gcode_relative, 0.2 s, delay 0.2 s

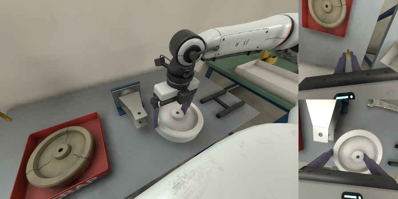R 318 -226 103, 0 0 -100, -3 -100 0, 124. L 600 320 187, 0 0 -100, -34 94 0, 18. Base. Head -29 46. Camera 142 -39 451, 62 -33 -71, -48 -88 0

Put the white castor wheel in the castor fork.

T1 G91 G1 X3.7 Y16.9 Z-0.2 A0.0 B-0.2 C-0.1 S113.8
T2 G91 G1 X0.0 Y0.0 Z0.0 A0.0 B0.0 C0.0 S0.2
